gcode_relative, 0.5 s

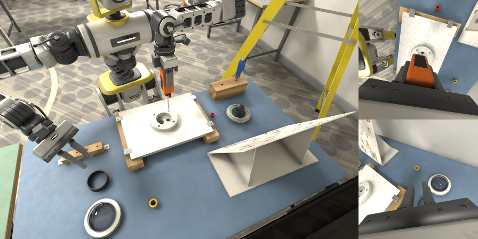R 451 -292 198, 63 43 -64, 57 -82 1, 21. L 312 65 253, 0 0 -100, 99 -17 0, 42. Base. Camera 814 -197 705, -54 34 -77, 53 85 1

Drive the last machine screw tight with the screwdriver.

T2 G91 G1 X-3.0 Y0.2 Z-14.5 A0.0 B0.0 C0.0 S31.8
